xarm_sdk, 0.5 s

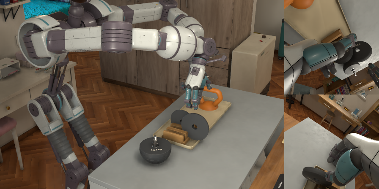R 733 26 202, 0 0 -100, 1 -100 0, 25, tips 21 35 153, 33 81 154, 9 81 154. L 606 178 206, 1 -100 0, 0 0 100, 0, tips 123 -79 91, 30 -60 149, 7 -61 148. Base. Camera 1369 -1358 1004, -49 75 -45, 84 54 -3
right.set_servo_cartesian([733.4, 25.7, 202.5, 179.9, -0.3, 0.6])
right.set_gripper_position(181)
right.move_thumb(21.4, 35.1, 153.1)
right.move_index(33.3, 80.6, 154.3)
right.move_middle(8.7, 80.9, 153.9)
left.set_servo_cartesian([606.2, 178.4, 205.7, 90.2, 0.2, 0.5])
left.set_gripper_position(0)
left.move_thumb(123.5, -79.0, 91.0)
left.move_index(29.8, -59.9, 149.5)
left.move_middle(6.7, -60.8, 147.9)
base.move(0.0, 0.0, 0.0)

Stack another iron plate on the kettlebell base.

right.set_servo_cartesian([734.1, 27.0, 172.6, 179.9, -0.4, 1.2])
right.set_gripper_position(182)
right.move_thumb(21.7, 35.3, 152.6)
right.move_index(33.3, 80.9, 154.4)
right.move_middle(8.6, 81.1, 154.0)
left.set_servo_cartesian([606.3, 178.6, 205.6, 90.1, 0.3, 0.5])
left.set_gripper_position(401)
left.move_thumb(41.2, -8.7, 152.4)
left.move_index(29.8, -88.9, 154.5)
left.move_middle(5.7, -88.8, 154.9)
